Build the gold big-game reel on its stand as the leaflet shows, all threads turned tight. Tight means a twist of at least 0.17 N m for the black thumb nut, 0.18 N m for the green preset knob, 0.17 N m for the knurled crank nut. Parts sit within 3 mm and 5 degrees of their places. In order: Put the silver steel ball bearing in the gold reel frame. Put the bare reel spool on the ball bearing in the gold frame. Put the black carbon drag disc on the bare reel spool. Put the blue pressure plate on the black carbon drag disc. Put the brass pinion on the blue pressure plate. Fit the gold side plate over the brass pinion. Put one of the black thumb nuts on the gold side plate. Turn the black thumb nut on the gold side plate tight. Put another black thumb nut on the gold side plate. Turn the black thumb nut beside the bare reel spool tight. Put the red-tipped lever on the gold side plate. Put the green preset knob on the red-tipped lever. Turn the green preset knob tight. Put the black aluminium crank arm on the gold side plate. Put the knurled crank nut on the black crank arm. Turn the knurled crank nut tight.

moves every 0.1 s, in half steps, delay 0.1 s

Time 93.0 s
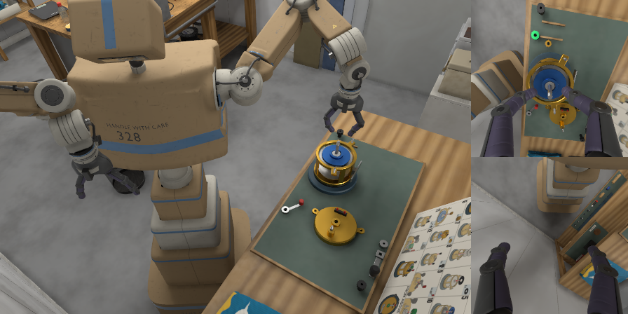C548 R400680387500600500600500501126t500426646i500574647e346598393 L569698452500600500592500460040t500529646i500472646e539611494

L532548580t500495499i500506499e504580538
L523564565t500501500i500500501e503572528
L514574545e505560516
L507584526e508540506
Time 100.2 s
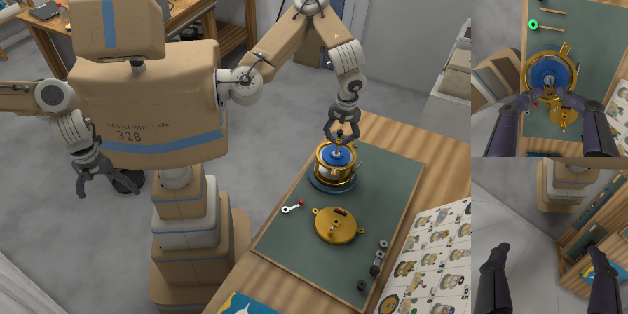C548 R400680387500600500600500501126t500426646i500574647e346598393 L566703444500600500592500460017t500517645i500483646e545614490

L498524502
L498532502
L498538502
L498536502
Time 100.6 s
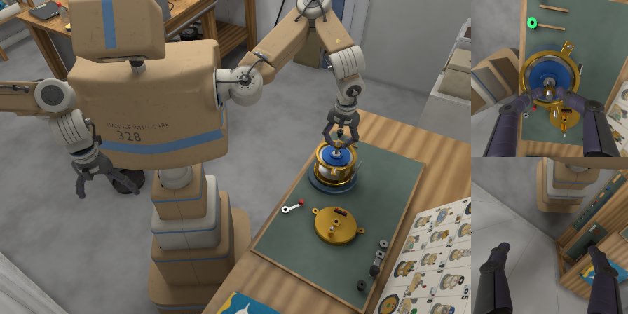C548 R400680387500600500600500501126t500426646i500574647e346598393 L566708444500600500592500460017t500517645i500483646e547617490

L498520502
L498506502
hold
hold
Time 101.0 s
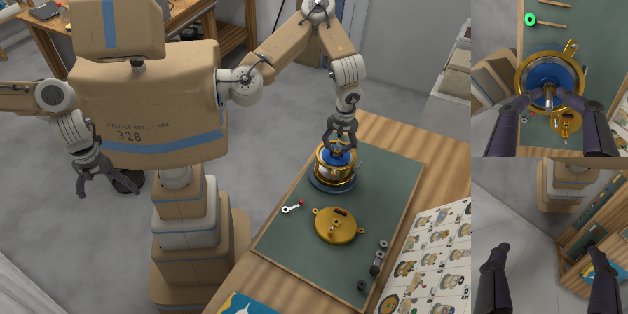C548 R400680387500600500600500501126t500426646i500574647e346598393 L566714444500600500592500460017t500517645i500483646e549619489

Lt500489496i500517494
L498496502t500496499i500506498
Lt500501500i500499500
Lt500503500i500497500
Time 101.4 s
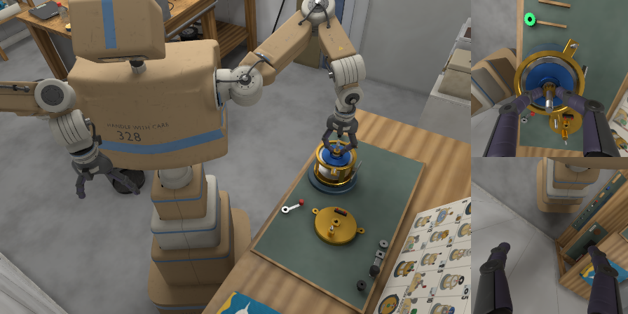C548 R400680387500600500600500501126t500426646i500574647e346598393 L566714444500600500592500460018t500518645i500483646e549619489

Lt500504500i500496500
hold
Li500497500
Lt500502500
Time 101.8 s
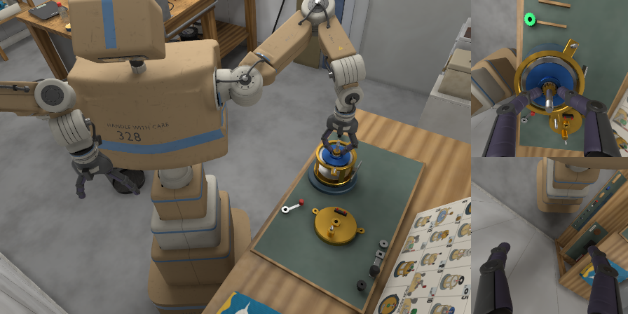C548 R400680387500600500600500501126t500426646i500574647e346598393 L566714444500600500592500460027t500522645i500479647e549619489

Li500498500
hold
L498496502t500501501
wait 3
L498476502
L498452500
